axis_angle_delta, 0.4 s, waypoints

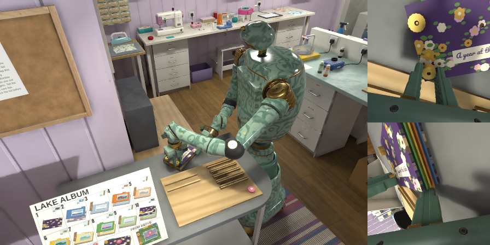R 423 134 20, 69 48 -54, -44 -31 -84, 0. L 544 210 45, -1 0 -100, -93 -37 1, 20. Base. Camera 566 1094 936, -7 -81 -59, -99 13 -7

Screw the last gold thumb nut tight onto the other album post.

right position: 0.0 0.0 0.0; rotation: 0.95 0.32 -0.01 0.1
left position: 0.0 0.0 0.0; rotation: -0.31 0.15 0.94 0.9; gripper: 3.0
base: 0.0 0.0 0.1
